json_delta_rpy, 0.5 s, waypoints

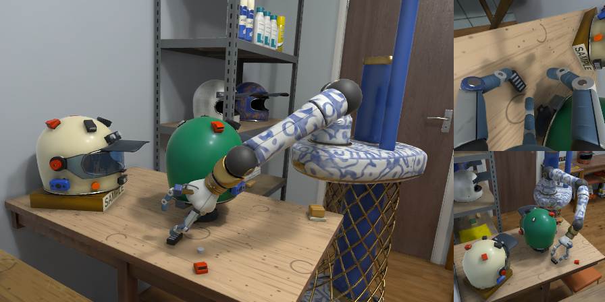R 687 114 66, 47 -50 -73, -37 -86 35, 67, tips 0 -41 147, 36 21 147, -36 21 147. Base. Camera 928 875 429, -44 -87 -21, -90 44 5

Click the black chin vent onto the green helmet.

{"arm": {"position": {"x": 3.0, "y": -6.9, "z": -31.1}, "rotation": {"roll": 0.4, "pitch": 0.3, "yaw": -0.5}, "thumb": {"thumb_x": 0.0, "thumb_y": -0.1, "thumb_z": 0.0}, "index": {"index_x": 0.1, "index_y": 0.1, "index_z": 0.0}, "middle": {"middle_x": -0.1, "middle_y": 0.1, "middle_z": 0.0}}, "base": {"forward": 0.2, "left": -0.1, "turn_left": 0.0}}
